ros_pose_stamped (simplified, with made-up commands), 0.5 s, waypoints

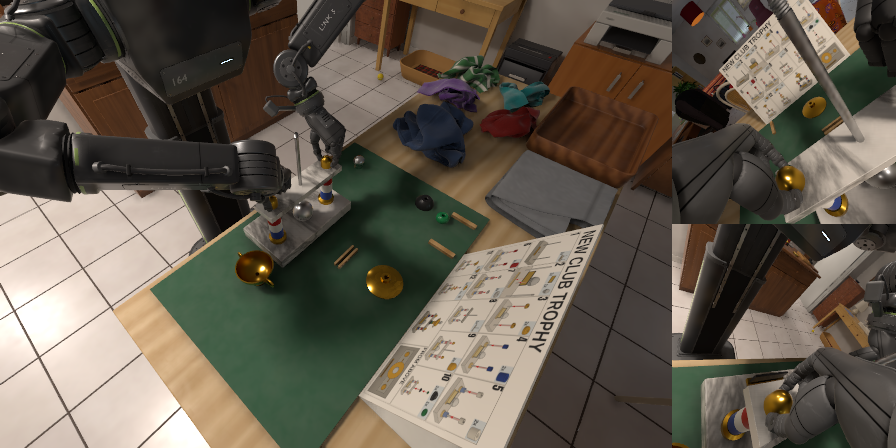R 403 -85 176, 0 -1 -100, -66 75 -1, 11, tips 12 23 104, 13 57 105, 6 37 58, -8 34 52, -17 33 47. L 402 86 177, -1 0 -100, -99 -12 1, 12, tips 12 -22 104, 12 -58 105, 5 -37 58, -8 -34 52, -18 -33 47. Base. Camera 777 -321 657, -39 47 -79, 74 67 3
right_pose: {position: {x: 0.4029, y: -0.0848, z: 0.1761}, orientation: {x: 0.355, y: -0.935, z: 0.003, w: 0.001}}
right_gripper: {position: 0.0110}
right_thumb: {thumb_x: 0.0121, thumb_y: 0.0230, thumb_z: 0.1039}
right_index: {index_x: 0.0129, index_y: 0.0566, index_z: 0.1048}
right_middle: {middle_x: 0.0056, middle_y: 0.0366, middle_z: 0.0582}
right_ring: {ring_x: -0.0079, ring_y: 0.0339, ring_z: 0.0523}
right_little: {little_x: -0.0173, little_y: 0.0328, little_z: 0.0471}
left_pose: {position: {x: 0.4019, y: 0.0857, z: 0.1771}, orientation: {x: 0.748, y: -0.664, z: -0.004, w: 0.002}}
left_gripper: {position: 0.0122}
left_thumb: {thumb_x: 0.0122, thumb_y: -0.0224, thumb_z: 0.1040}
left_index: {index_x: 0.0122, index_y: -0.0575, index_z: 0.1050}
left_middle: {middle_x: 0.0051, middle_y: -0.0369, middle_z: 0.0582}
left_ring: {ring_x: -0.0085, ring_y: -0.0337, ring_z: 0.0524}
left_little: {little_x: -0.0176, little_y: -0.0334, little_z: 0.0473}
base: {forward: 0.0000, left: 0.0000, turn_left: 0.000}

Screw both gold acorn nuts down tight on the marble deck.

right_pose: {position: {x: 0.4031, y: -0.0842, z: 0.1765}, orientation: {x: -0.068, y: -0.998, z: 0.000, w: 0.003}}
right_gripper: {position: 0.0000}
right_thumb: {thumb_x: 0.0144, thumb_y: 0.0413, thumb_z: 0.0981}
right_index: {index_x: 0.0151, index_y: 0.0402, index_z: 0.0999}
right_middle: {middle_x: 0.0056, middle_y: 0.0367, middle_z: 0.0537}
right_ring: {ring_x: -0.0079, ring_y: 0.0338, ring_z: 0.0483}
right_little: {little_x: -0.0175, little_y: 0.0338, little_z: 0.0432}
left_pose: {position: {x: 0.4019, y: 0.0857, z: 0.1771}, orientation: {x: 0.405, y: -0.914, z: 0.000, w: 0.003}}
left_gripper: {position: 0.0000}
left_thumb: {thumb_x: 0.0147, thumb_y: -0.0390, thumb_z: 0.0989}
left_index: {index_x: 0.0161, index_y: -0.0386, index_z: 0.0983}
left_middle: {middle_x: 0.0052, middle_y: -0.0370, middle_z: 0.0537}
left_ring: {ring_x: -0.0084, ring_y: -0.0347, ring_z: 0.0486}
left_little: {little_x: -0.0179, little_y: -0.0337, little_z: 0.0435}
base: {forward: -0.0001, left: 0.0001, turn_left: 0.000}
